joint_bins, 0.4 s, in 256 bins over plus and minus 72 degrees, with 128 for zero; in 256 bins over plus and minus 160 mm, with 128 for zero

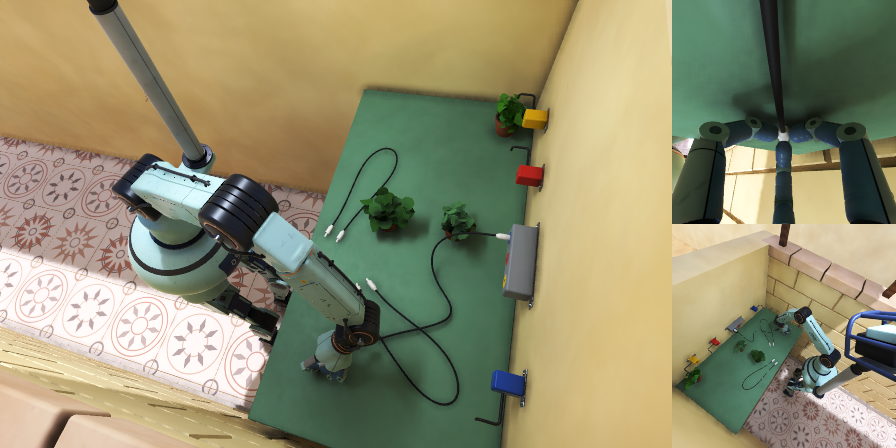R joints 16 56 88 -31 57 89, 415 -240 12, -44 -35 -83, 21 -94 28, 11, tips 0 -15 132, 12 8 132, -11 6 130. Torso joints 314. Base. Camera 651 -341 1043, -26 42 -87, 95 28 -15

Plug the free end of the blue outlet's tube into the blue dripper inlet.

128 125 129 129 130 127 17 128 127 128 129 129 129 127 129 129 128 128 128 128
